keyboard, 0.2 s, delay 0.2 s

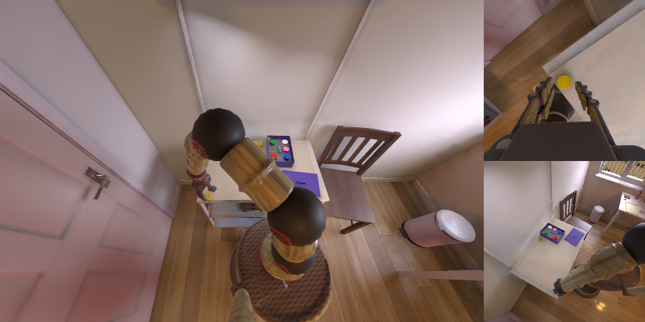R -206 888 378, -3 100 1, 51 0 86, 50. Base. Camera 950, 0 82 57, 100 0 0

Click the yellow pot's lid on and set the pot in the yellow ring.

> d1 f8 s1
